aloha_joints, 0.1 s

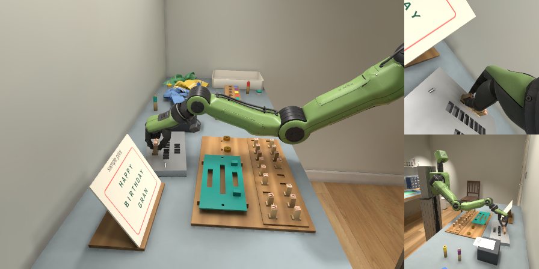R joints 46 18 62 -62 -8, 727 -376 52, 13 -32 -94, 98 -8 16, 1, tips 16 35 124, 16 58 125, 7 45 62, -10 43 55. Torso joints 616. Base. Camera 702 457 482, -14 -90 -42, -99 14 3
[0.808, 0.307, 1.084, -1.077, -0.136, 0.01, 0.016, 0.035, 0.124, 0.016, 0.058, 0.125, 0.007, 0.045, 0.062, -0.010, 0.043, 0.055, 0.616, 0.000, 0.000, 0.000]

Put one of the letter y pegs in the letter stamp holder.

[0.806, 0.306, 1.076, -1.068, -0.135, 0.00, 0.018, 0.049, 0.120, 0.019, 0.044, 0.121, 0.007, 0.045, 0.062, -0.010, 0.043, 0.055, 0.616, 0.000, 0.000, 0.000]
